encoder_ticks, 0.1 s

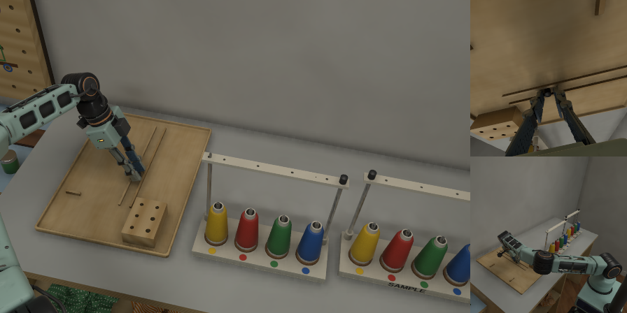R joints -51 84 -77 69 56 74 77, 625 73 35, 0 -41 -91, 100 3 -1, 25. Torso joints 387. Base. Camera -209 -309 1028, 69 10 -72, 20 -98 6
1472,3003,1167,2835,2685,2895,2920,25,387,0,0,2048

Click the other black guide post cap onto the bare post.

1472,3003,1166,2835,2684,2895,2920,1,387,0,0,2048
